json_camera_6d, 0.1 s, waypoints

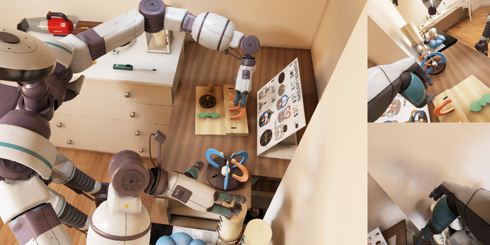R 91 159 798, 56 -1 83, 67 58 -45, 119, tips 21 -14 152, 30 130 154, 6 130 155. L 254 -103 1404, 2 63 78, 9 -78 62, 22, tips 21 -37 153, 34 -79 155, 9 -79 155. Base. Camera 1253, -3 -62 -79
{"right": {"position": [0.091, 0.159, 0.798], "rotation": [0.479, -0.812, -0.332, 0.673, 0.583, -0.455], "gripper": 0.119, "thumb": [0.021, -0.014, 0.152], "index": [0.030, 0.130, 0.154], "middle": [0.006, 0.130, 0.155]}, "left": {"position": [0.254, -0.103, 1.404], "rotation": [-0.996, -0.061, 0.072, 0.092, -0.778, 0.622], "gripper": 0.022, "thumb": [0.021, -0.037, 0.153], "index": [0.034, -0.079, 0.155], "middle": [0.009, -0.079, 0.155]}, "base": [0.000, 0.000, 0.000]}

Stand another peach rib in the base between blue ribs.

{"right": {"position": [0.091, 0.159, 0.797], "rotation": [0.470, -0.816, -0.337, 0.680, 0.578, -0.451], "gripper": 0.119, "thumb": [0.021, -0.014, 0.152], "index": [0.030, 0.130, 0.154], "middle": [0.006, 0.130, 0.155]}, "left": {"position": [0.258, -0.115, 1.445], "rotation": [-0.999, -0.014, 0.043, 0.037, -0.789, 0.614], "gripper": 0.021, "thumb": [0.022, -0.037, 0.153], "index": [0.033, -0.079, 0.155], "middle": [0.009, -0.079, 0.155]}, "base": [0.000, 0.001, 0.000]}
